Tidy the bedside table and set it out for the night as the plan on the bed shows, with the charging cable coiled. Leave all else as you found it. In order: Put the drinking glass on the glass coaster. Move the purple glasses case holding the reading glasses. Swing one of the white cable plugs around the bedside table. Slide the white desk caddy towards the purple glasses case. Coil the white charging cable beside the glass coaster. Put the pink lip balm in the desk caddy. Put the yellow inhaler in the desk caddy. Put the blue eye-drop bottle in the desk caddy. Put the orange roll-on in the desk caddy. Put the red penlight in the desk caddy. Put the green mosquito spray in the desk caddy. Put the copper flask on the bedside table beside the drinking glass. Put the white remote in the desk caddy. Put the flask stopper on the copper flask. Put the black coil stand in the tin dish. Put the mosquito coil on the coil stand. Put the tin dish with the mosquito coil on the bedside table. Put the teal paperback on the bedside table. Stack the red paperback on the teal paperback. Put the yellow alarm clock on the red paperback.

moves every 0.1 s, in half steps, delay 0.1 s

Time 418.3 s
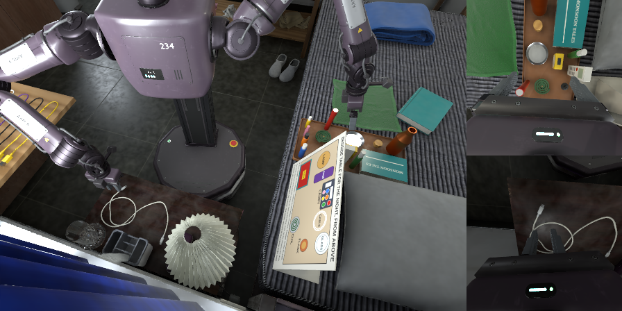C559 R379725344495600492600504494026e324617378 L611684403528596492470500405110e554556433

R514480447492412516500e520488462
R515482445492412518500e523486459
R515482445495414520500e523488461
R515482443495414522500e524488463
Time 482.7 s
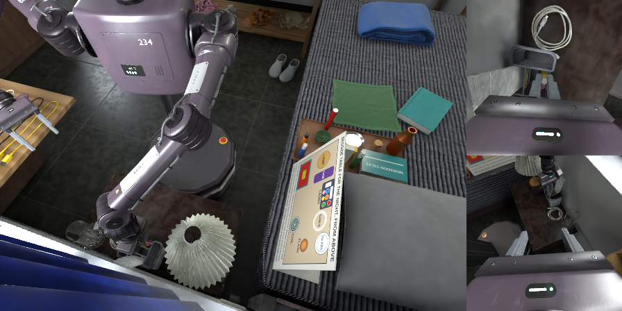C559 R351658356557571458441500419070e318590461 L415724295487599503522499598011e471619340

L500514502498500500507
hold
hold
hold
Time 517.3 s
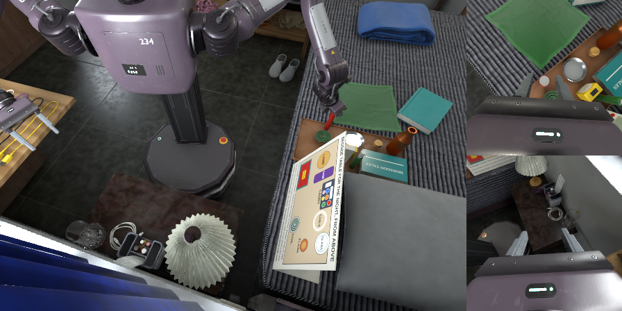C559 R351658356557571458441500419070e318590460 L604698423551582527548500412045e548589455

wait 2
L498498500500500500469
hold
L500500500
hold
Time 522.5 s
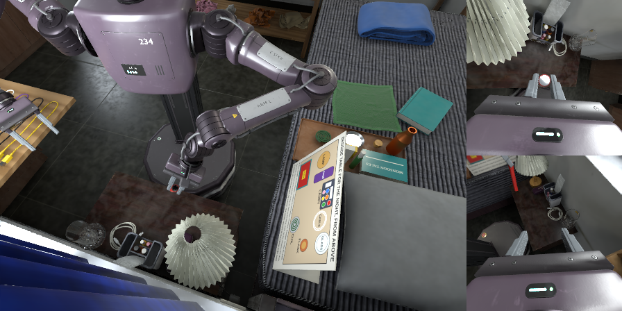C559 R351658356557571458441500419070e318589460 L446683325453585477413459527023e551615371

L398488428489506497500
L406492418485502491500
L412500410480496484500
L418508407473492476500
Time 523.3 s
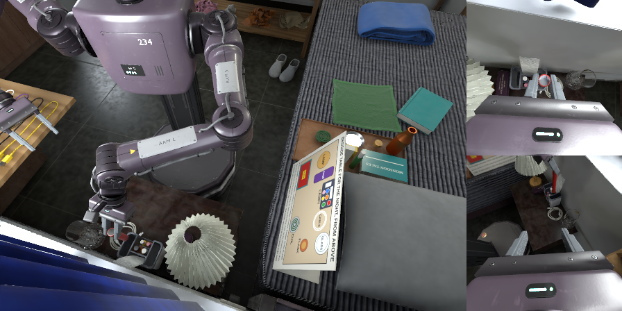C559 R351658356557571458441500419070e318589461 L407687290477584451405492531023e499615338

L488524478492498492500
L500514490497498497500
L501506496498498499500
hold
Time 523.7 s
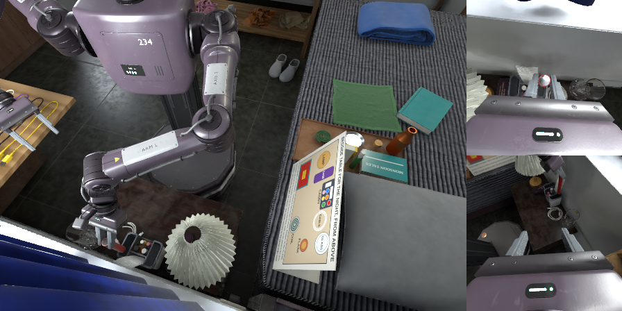C559 R351658356557571458441500419070e318589461 L403691285483582446404500529023e488617338

hold
hold
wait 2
L505498503
hold
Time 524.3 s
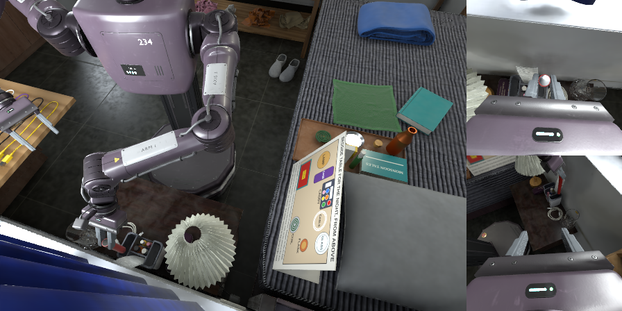C559 R351658356557571458441500419070e318589461 L403692285483582445404500529023e487617338

hold
L503498503
hold
hold
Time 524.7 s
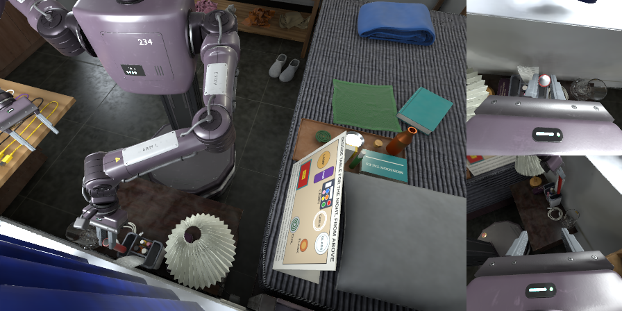C559 R351658356557571458441500419070e318589461 L404692285483582445404500529023e488617338

L498508500
L496520499
L496526501
L500528502
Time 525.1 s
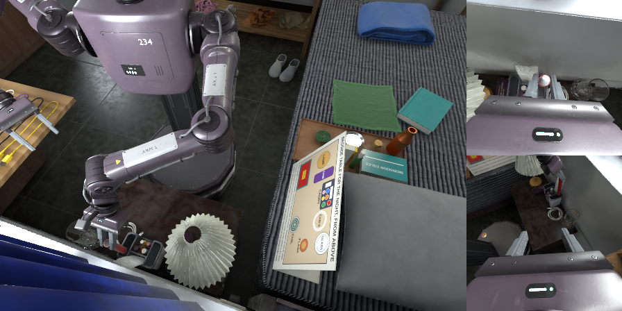C559 R351658356557571458441500419070e318589461 L403695285483582445404500529023e487618338

L500536502
L500546502
L500560502
L502568501
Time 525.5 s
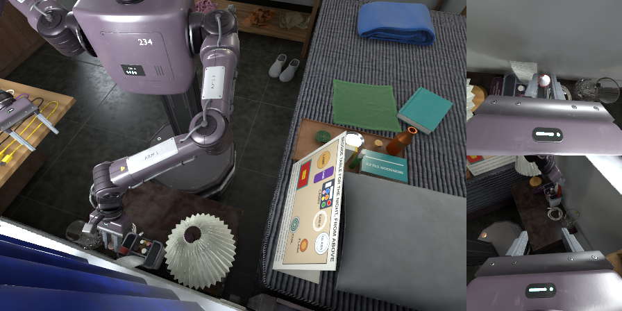C559 R351658356557571458441500419070e318589461 L403704285483582445404500529023e485622339

L502556501
L500536502500500500515
L500516502500500500511
L502504501
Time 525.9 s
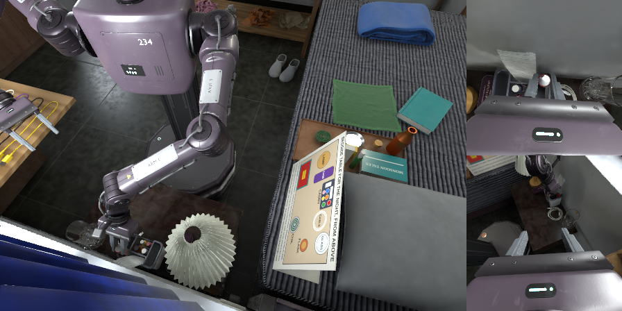C559 R351658356557571458441500419070e318589461 L403716285484582445404500529023e483627340

hold
hold
hold
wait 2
L502482501
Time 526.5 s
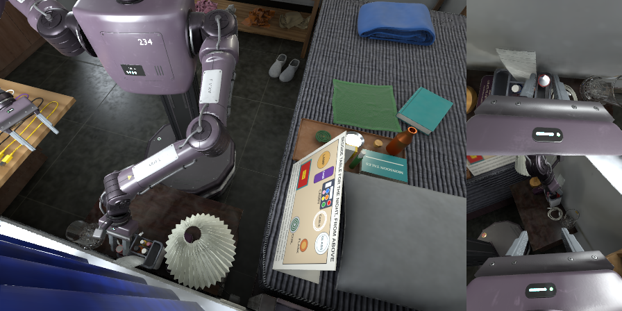C559 R351658356557571458441500419070e318589461 L403716285484582445404500529034e483628341

L502462501
L502436501e508466490
L505416505
L526400512500496500500
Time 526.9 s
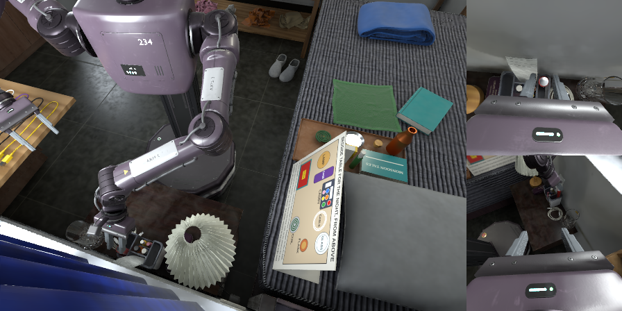C559 R351658356557571458441500419070e318590461 L403706285483582445404500529034e485624339

L553396522500494502500
L575400529499496502500
L590410531497500503507
L600422529497500503500
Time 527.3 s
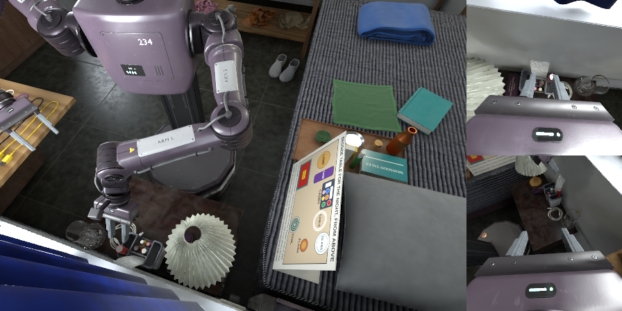C559 R351658356557571458441500419070e318590461 L416684290483581444404499527034e498614338

L608432527499498502500
L616440521500494502500
L621448516500490502500
L624456511502486500500e590474556
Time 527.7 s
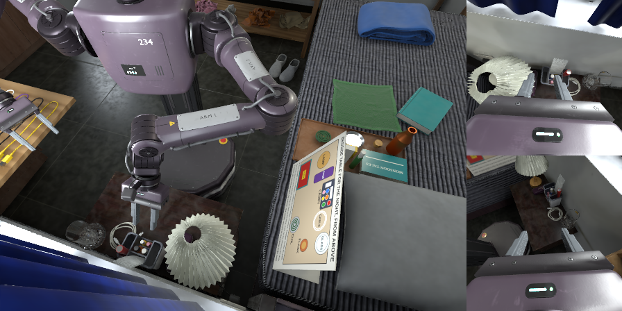C559 R351658356557571458441500419070e318590461 L440669295483580442403497524041e522607345

Re497500497 L628464510502484500500e586478565
L631470507502484500500e584484574
L635476504502484500500
L632476503502482501500
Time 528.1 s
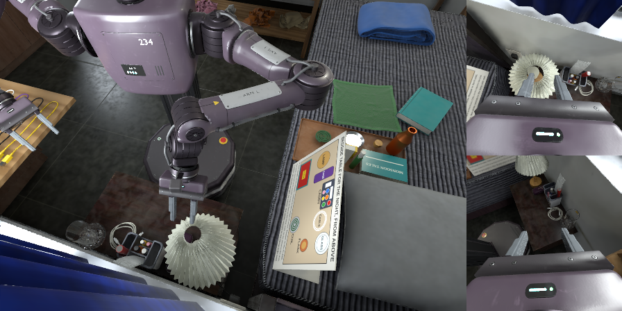C559 R351658356557571458441500419070e318590461 L468661296490580441401497513041e542603359

L633482505502480501500
L631484507502480500500
L632484509502480500500
L631484513500480502500
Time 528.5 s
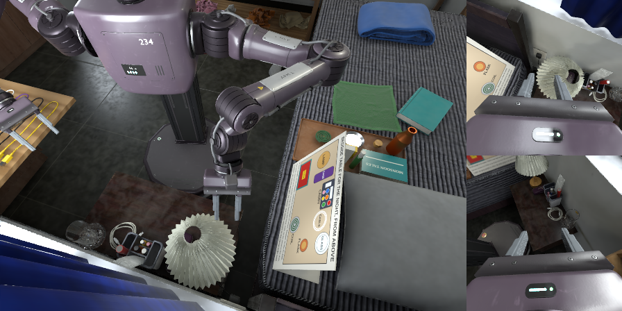C559 R351658356557571458441500419070e318590461 L498657297498581442400496498041e556603379

L630484520500478502500
L630482526500478502500
L627482533500478502500
L625484541501476504500
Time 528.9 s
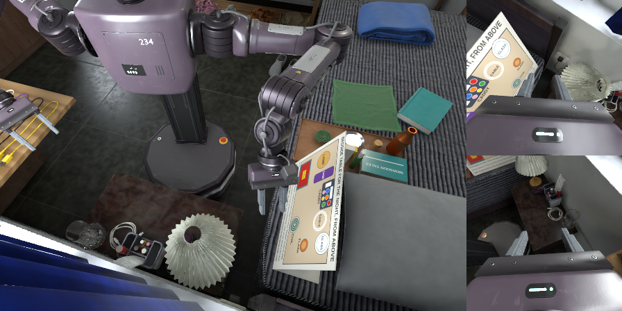C559 R351658356557571458441500419070e318590461 L527654301506582442402494482041e563604399

L623486548501476504500
Re499500496 L621488555501474504500e498510575
L618488560501474504500
L615490565501474506500
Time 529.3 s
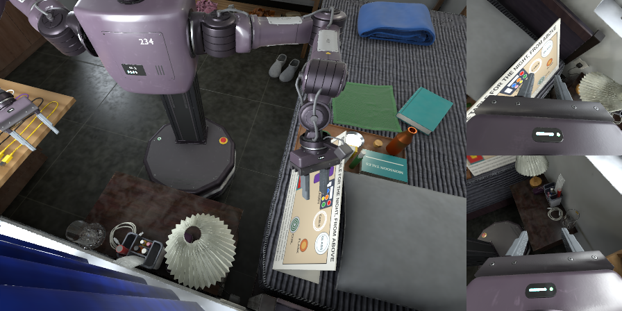C559 R351658356557571458441500419070e318590460 L554651312514582445407491463041e564605418

L614494569503474505500
L610496572503472505500
L607502575503472505500
L605512577503472505500
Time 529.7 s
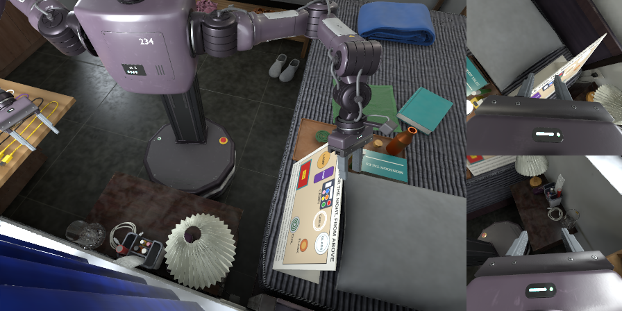C559 R351658356557571458441500419070e318590460 L580650327521584450417488445041e561606431

Re500498500 L602522580506470507500e487478538
L595534584506468507500e487476532
L589544585508468506500
L581558587512466505500
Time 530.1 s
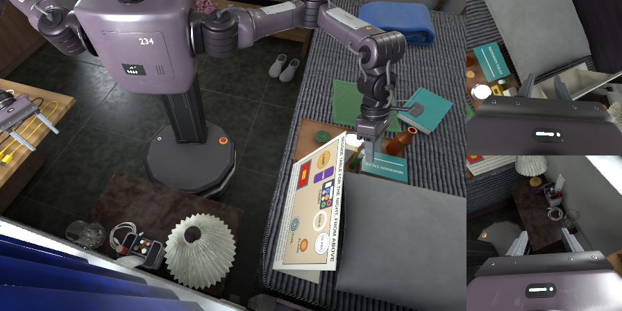C559 R351658356557571458441500419070e318589460 L602657345527588460433486427041e558602440

L571570590515464502500
L556582587515464501500
L544590580515466501500e501504498
L530590563514470499500e505508488
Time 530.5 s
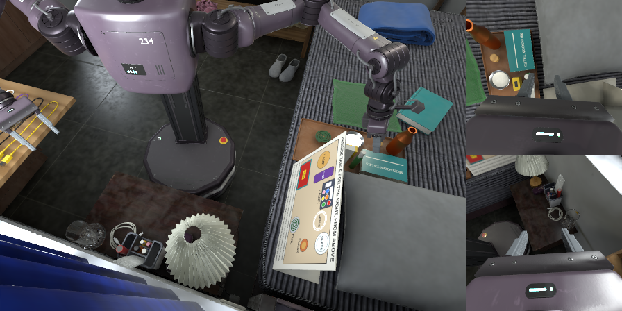C559 R351658356557571458441500419070e318589460 L617673363533592477456494411041e557601442

L519582543510478500500e505508486
L509560527506486499500
L504534516502492500500
L499516506500496500500
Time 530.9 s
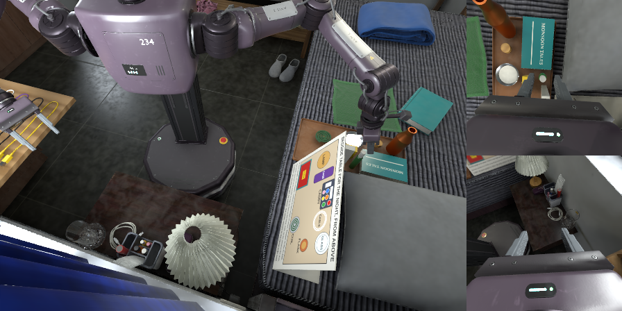C559 R351658356557571458441500419070e318590460 L621690372536593489470500405041e559602439

L497506503
L498500500
hold
hold
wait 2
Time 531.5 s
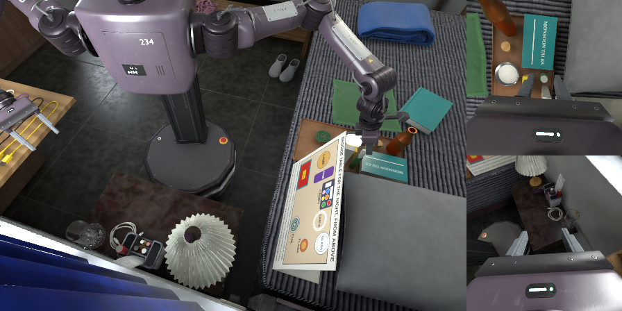C559 R351658356557571458441500419070e318590460 L621691373536593489471500404041e559602439

L496498501
L494498499
hold
hold
hold
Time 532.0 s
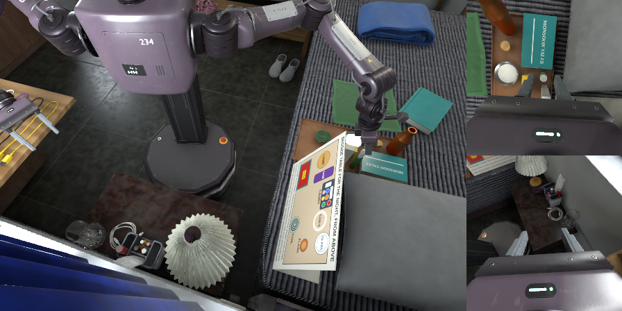C559 R351658356557571458441500419070e318590460 L621691372536593489471500404041e559602439

L500508502
L500520500
L500534500
L500542500
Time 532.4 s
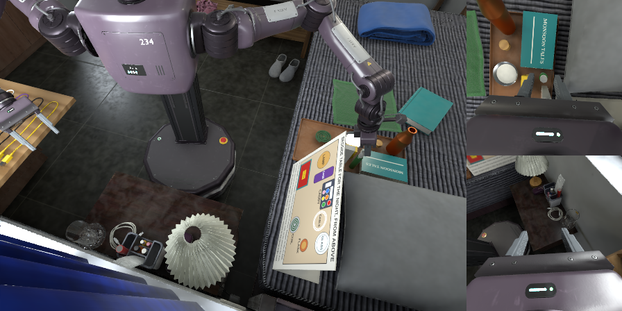C559 R351658356557571458441500419070e318590460 L621695372535593489471500404041e559603438

L498536500
L498524500
L499512502
hold
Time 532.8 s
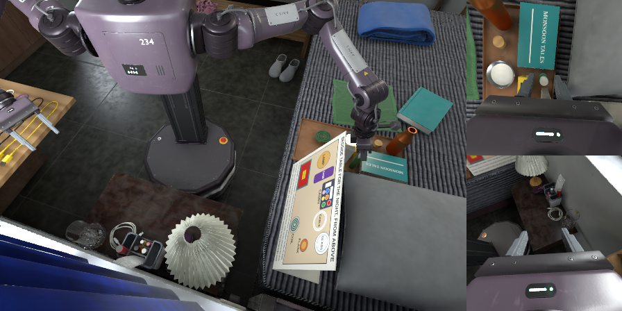C559 R351658356557571458441500419070e318590460 L621702372535593489471500404041e560603435

hold
L500498500500500500468
hold
L498498500
hold
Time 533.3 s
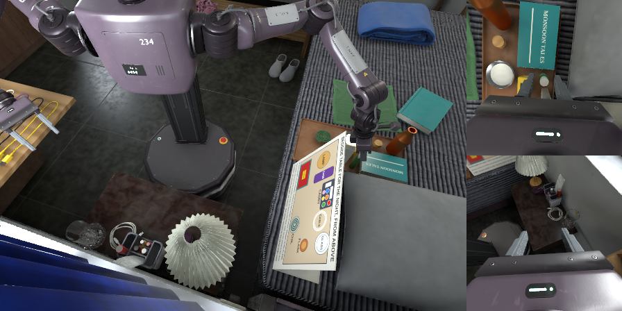C559 R351658356557571458441500419070e318590460 L621703372535593489471500404041e560603435

hold
hold
hold
hold
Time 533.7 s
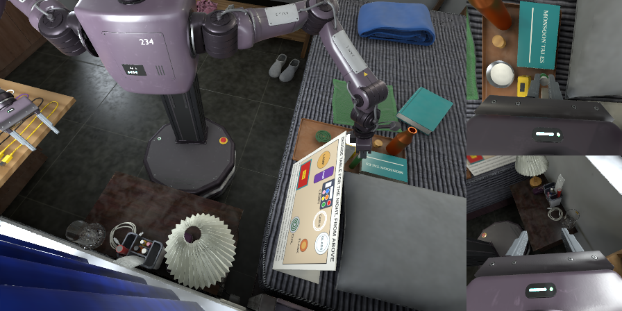C559 R351658356557571458441500419070e318590460 L621703372535593489471500404016e560603435

L498496500
L500486500
L500476500
L499462502e497500513
L499452502e494502518
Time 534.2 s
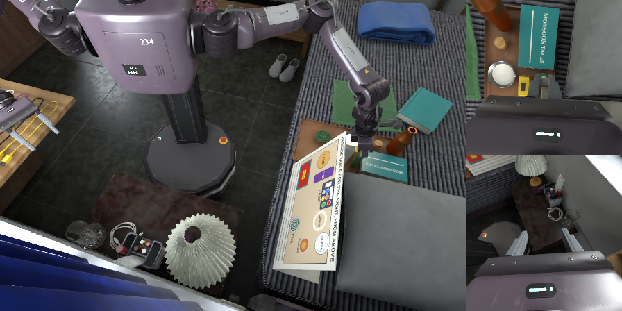C559 R351658356557571458441500419070e318590460 L621699372535593489471500404016e560603436

L499458502
L498470500
L498484500
hold
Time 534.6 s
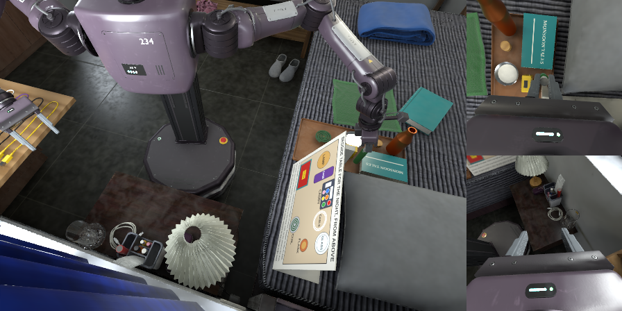C559 R351658356557571458441500419070e318589460 L621691372535593489471500404016e559603439

hold
L497484495500502498500
L495464487495504497500
L492440475490508494500
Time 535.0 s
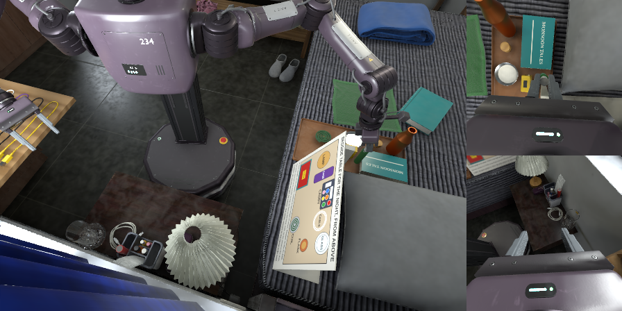C559 R351658356557571458441500419070e318589460 L621689371536593488470499405016e559602439

L487418462486510493500e488500526
L481400447477512489500e487508532
L478388433468514487500
L475382430464514488500
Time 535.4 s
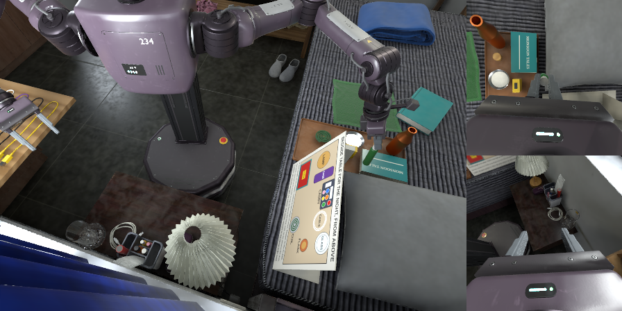C559 R351658356557571458441500419070e318589460 L618673363540588475463491408016e556602445

L473380431464516488500e488516526
L467382434469518493500
L459384440477520499500
L443392442484526502500
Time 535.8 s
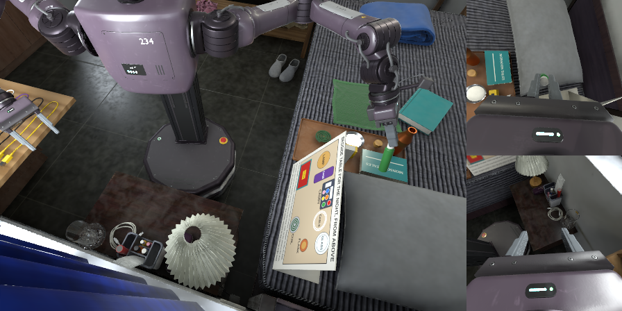C559 R351658356557571458441500419070e318589460 L612647348541576449451471418016e553604450

L425402444486532503500e511506479
L403428450491536504500
Re500502500 L384456454493538504500e504494493
L370480458495538503500e498490500
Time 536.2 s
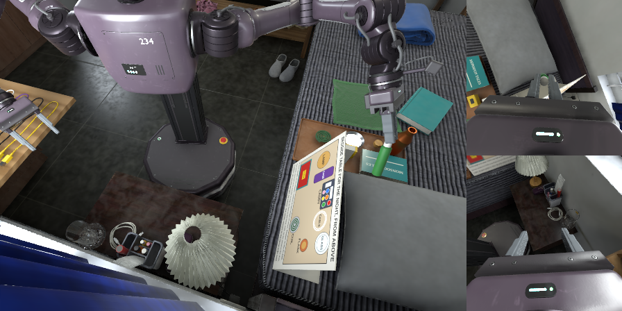C559 R351658356557571458441500419070e318589460 L592626334523570433432462437016e556605446

Re500502500 L365494463499538504500
L365502463499538504500e507502486
L367508462499538502500e508500482
L367510462500538502500e515498470
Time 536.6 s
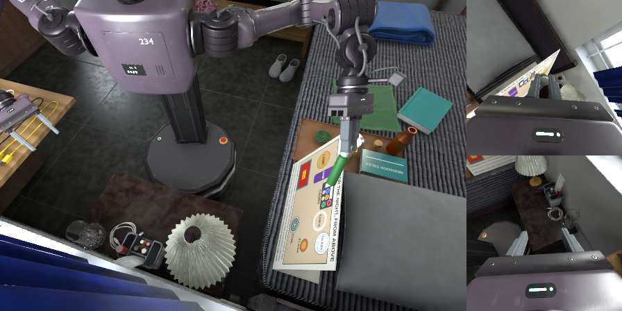C559 R351658356557571458441500419070e318590460 L563624326502569428418459459016e556604444

L368512464500538502500e515500459
L368514466500536500500e520502454
L366514467500534500500
L369514470502534500500
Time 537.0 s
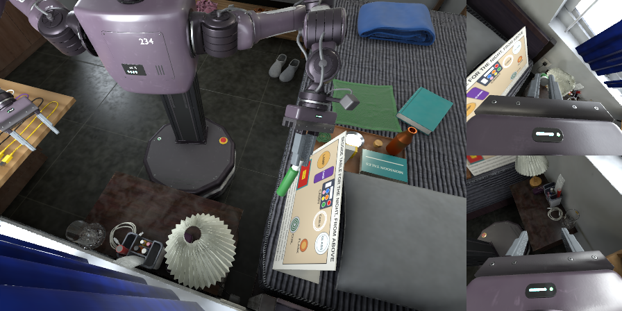C559 R351658356557571458441500419070e318590460 L533628318481570431410459483016e560604436

L370516474501534498500
L369520479500532498500
L368524483500530498500
L369524485501528498500
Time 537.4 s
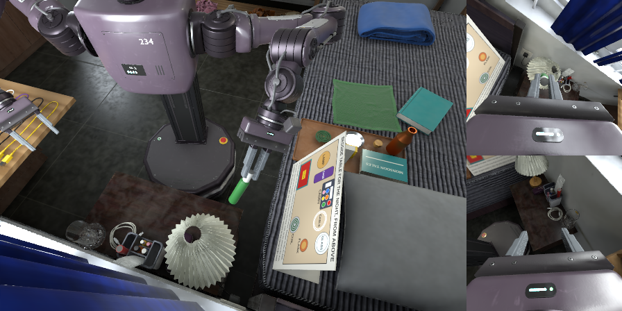C559 R351658356557571458441500419070e318590460 L504632313466571438408461506016e563603419

L371528486501528498500
L374532483501526496500
Re500500498 L374538483501524496500e472506377
L378544480502522493500
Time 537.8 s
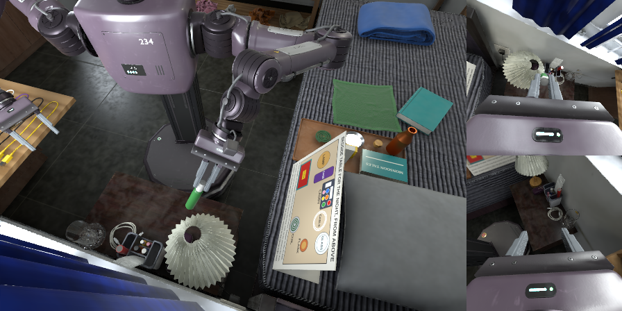C559 R351658356557571458441500419070e318590460 L475639309456573448410464524016e562604395

L383548477502520493500
L389556476504516491500
L392560473503512489500
L396564472503508487500e407512399
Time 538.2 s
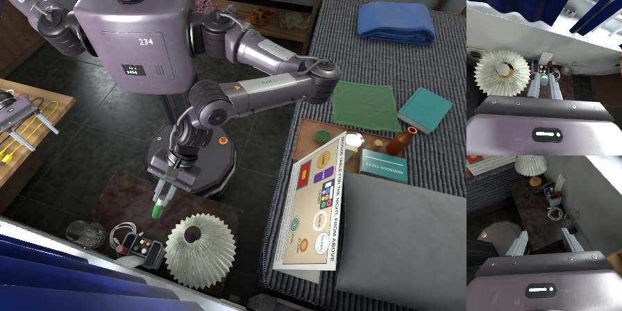C559 R351658356557571458441500419070e318590461 L449651304454578456412469536016e549607367

L398570471506502484500e394500404
L405574472507496478500e373494412
Re497498497 L409576475507490471500e353496421
L415586480507488471500e347504439
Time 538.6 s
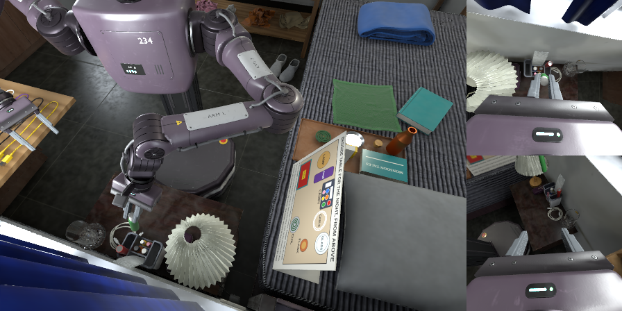C559 R351657356557571458441500419070e318589460 L426667298466586461409480536016e525608346

L422588482506488474500
L439582486505492478500
L457576492502496483500
L476556494502500489500
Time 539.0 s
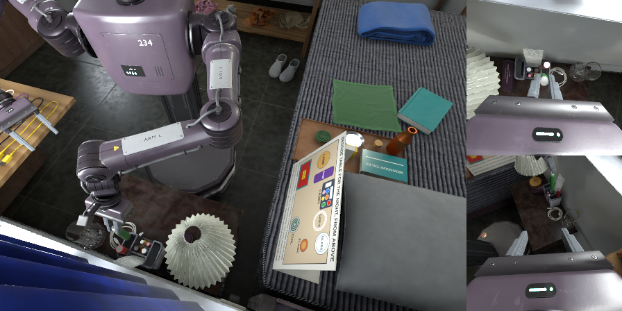C559 R351658356557571458441500420070e318590461 L410685295484592464404495529016e492610337

L488534495
L498518499500500498500
L502508500
hold
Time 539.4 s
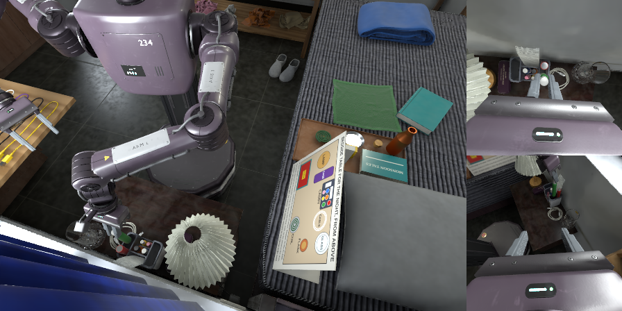C559 R351658356557571458441500419070e318590461 L406694294489593464404500529016e484614337

L502498501
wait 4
L502498501
L504498501
hold
hold
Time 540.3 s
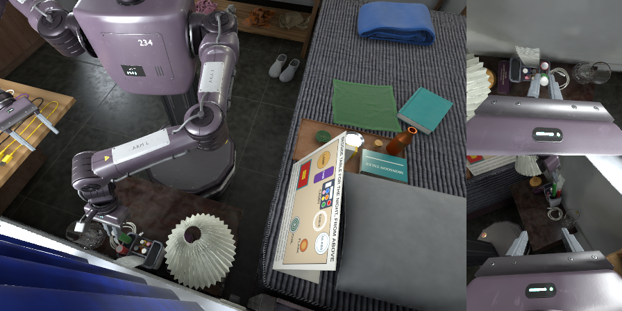C559 R351658356557571458441500419070e318590461 L406694294489593464404500529016e484614337

hold
L501510504
L499520506
L499526506
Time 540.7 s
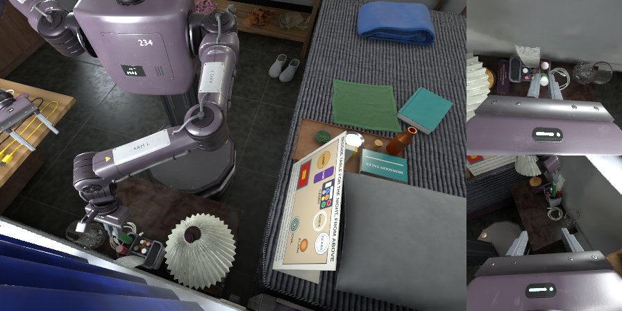C559 R351658356557571458441500419070e318590461 L406695294489593464404500529016e484614338

L501528504
L502536501
L500546502
L502562501
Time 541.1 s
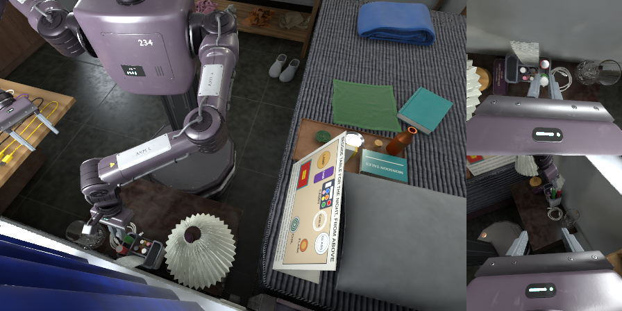C559 R351658356557571458441500419070e318590461 L406704294489593464404500529016e483618338

L502568501
L500554502
L500536502500500500515
L502518501500500500511
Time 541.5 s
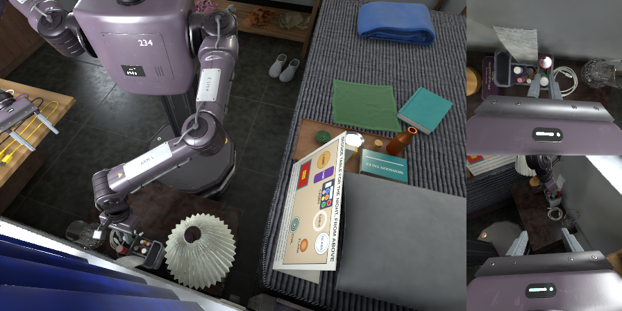C559 R351658356557571458441500419070e318590461 L406716294489593464404500529016e480625340

hold
hold
hold
hold
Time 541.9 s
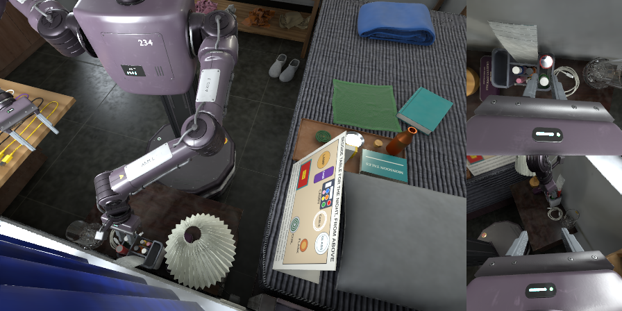C559 R351658356557571458441500419070e318590461 L406719294489593464404500529027e480626340

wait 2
L502480501
L505460503
L514434513503500503500
L528420532510498506500
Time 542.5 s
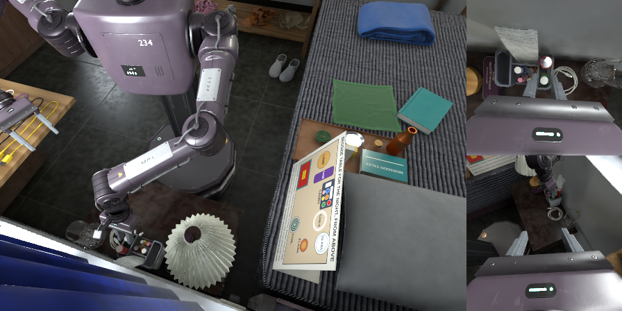C559 R351658356557571458441500419070e318590461 L406714294489593464404500529027e481624339

L550426562520496514500
L572444592528494520530
L587466604532492521500
L594484607529488520500
